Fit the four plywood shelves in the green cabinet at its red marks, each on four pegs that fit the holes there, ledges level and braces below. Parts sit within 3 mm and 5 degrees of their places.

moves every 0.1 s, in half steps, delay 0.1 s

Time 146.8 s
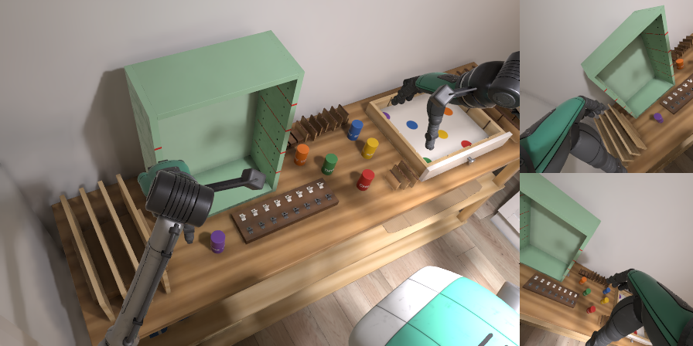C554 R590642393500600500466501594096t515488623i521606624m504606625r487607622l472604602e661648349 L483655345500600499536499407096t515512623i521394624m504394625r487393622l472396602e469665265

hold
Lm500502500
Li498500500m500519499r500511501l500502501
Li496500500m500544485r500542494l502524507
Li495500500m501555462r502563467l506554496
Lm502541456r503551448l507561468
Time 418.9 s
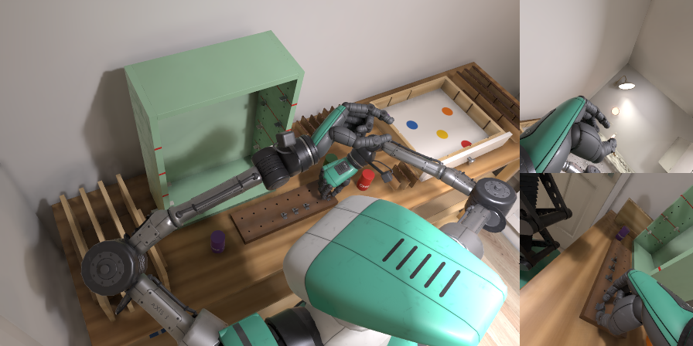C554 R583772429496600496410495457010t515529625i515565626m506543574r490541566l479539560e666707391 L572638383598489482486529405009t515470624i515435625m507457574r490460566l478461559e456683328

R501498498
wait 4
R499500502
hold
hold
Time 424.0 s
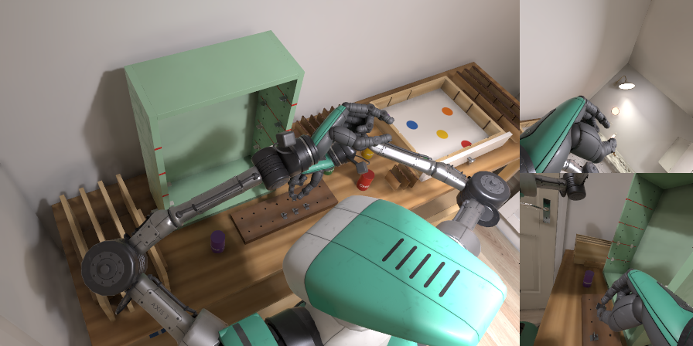C554 R548741408472586457404471503002t515535624i516559625m506544568r490541561l478540555e662706395 L572638383598489482486529405009t515470624i515435625m507457574r490460566l478461559e456683328

R418472468472522510500
R418472475472524510500
R419472480472524513500e462506525
R421474486472522513500
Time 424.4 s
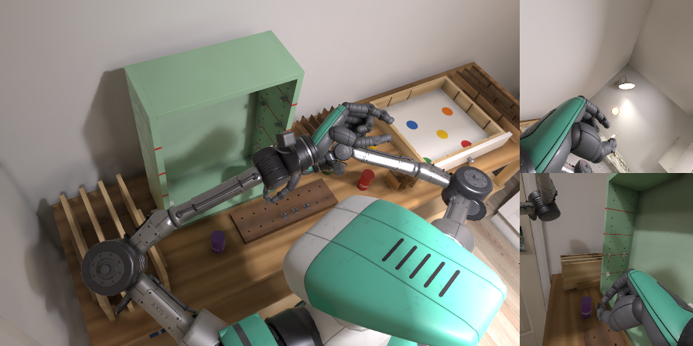C554 R530734401458573446409467526002t515535624i516558625m506544568r490541561l478540555e655709400 L572638383598489482486529405009t515470624i515435625m507457574r490460566l478461559e456683328

R423474490472522513500
R422474494471520512500
R423474500471520512500
R425474505472520513500
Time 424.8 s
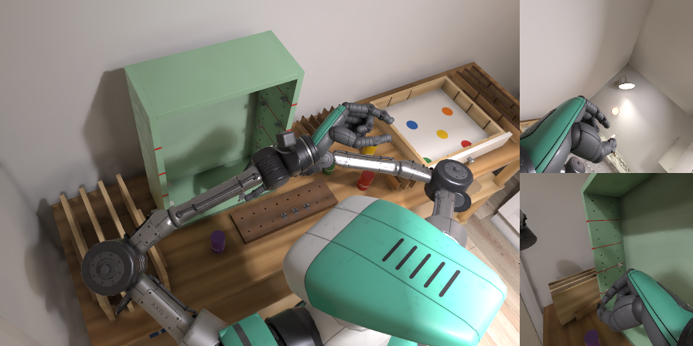C554 R512728399444556439418467546002t515535624i516558625m506544568r490541561l478540555e645711406 L572638383598489482486529405009t515470624i515435625m507457574r490460566l478461559e456683328

R425474508471520515500
R428474515471520515500
R430476519472520513500
R431474524471520515500
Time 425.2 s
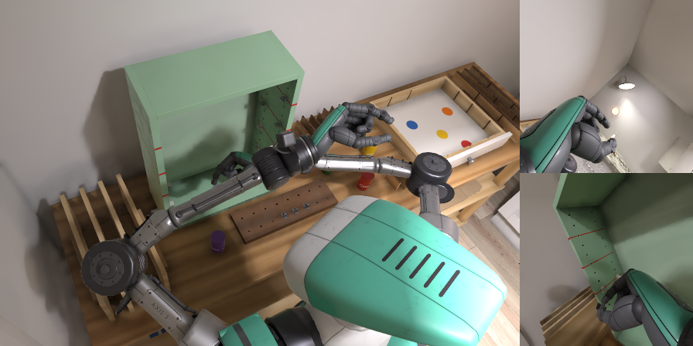C554 R496721400430536438429472564002t515535624i516558625m506544568r490541561l478540555e632711411 L572638383598489482486529405009t515470624i515435625m507457574r490460566l478461559e456683328

R434474531470520513500
R436474539469520511500
R439472548470520509500
R443472558471522507500e445486504
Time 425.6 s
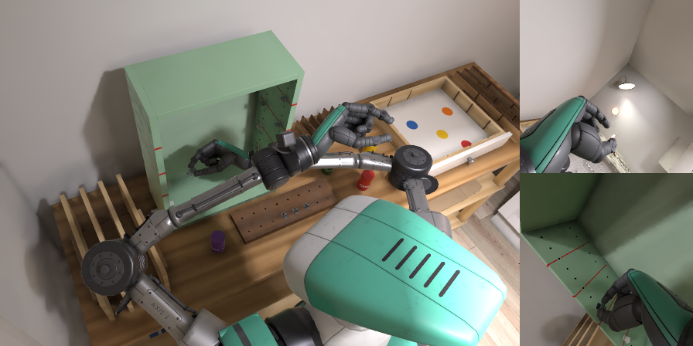C554 R481715407420515442441482578002t515535624i516558625m506544568r490541561l478540555e619708413 L572638383598489482486529405009t515470624i515435625m507457574r490460566l478461559e456683328

R446472567472522506500e446478502
R452474569473520501500e450466500
R458476563476516501500e453460498
R459482540484510499500e455470496
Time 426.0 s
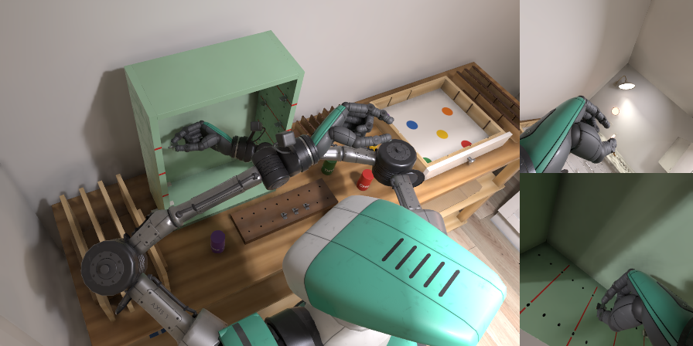C554 R469709422412501453453499588002t515535624i516558625m506544568r490541561l478540555e608704414 L572638383598489482486529405009t515470624i515435625m507457574r490460566l478461559e456683328

R458490516491504499500e456480495
R467496500498500499500e466488494
R478500493501498498500e479492496
R490500493
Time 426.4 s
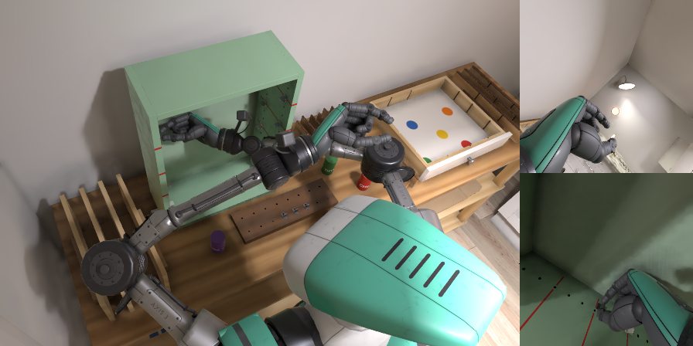C554 R461707425411499454454504589002t515535624i516558625m506544568r490541561l478540555e599700413 L572638383598489482486529405009t515470624i515435625m507457574r490460566l478461559e456683328

R498500499
hold
Rt499505498i501496499
hold
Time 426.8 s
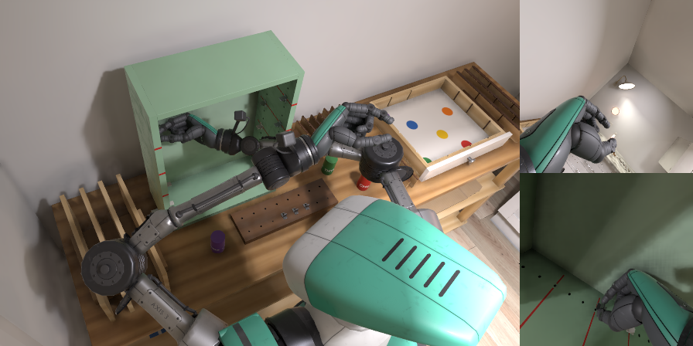C554 R460707424411499454454504589002t515535624i516558625m506544568r490541561l478540555e597700413 L572638383598489482486529405009t515470624i515435625m507457574r490460566l478461559e456683328

R498498496498502503500
R497496493494502506500
R494496494
R495498497
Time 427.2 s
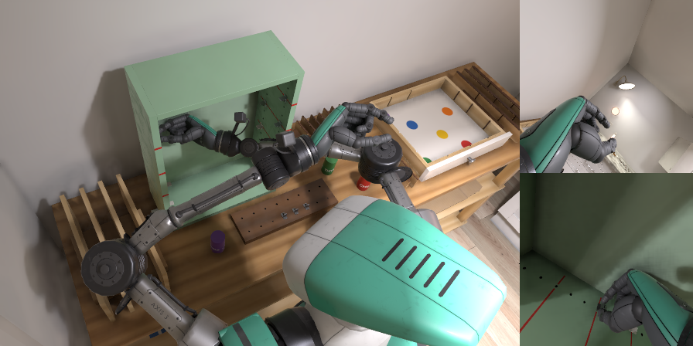C554 R460706423411496455455505589001t514535624i516559625m506544568r490541561l478540555e597700413 L572638383598489482486529405009t515470624i515435625m507457574r490460566l478461559e456683328

R497500498t501504499
hold
hold
hold
